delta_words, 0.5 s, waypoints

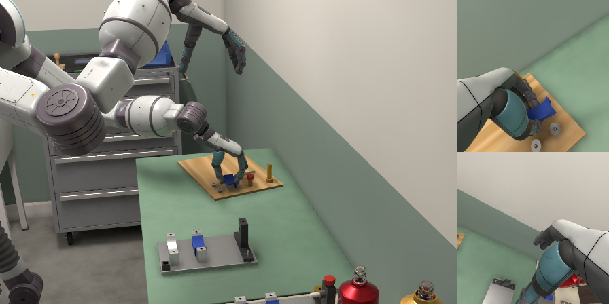R -51 369 1521, 0 100 0, 100 0 3, 119, tips 21 -14 152, 30 130 154, 6 130 155. L -9 847 1884, 1 100 1, -98 1 -22, 27, tips 21 -34 153, 34 -81 155, 9 -82 155. Camera 892, -1 37 93, 100 2 0

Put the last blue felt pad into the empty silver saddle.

R right 0 L left 65 up 80 near 172 cw 1 close 15t501493498i500504499m500503499
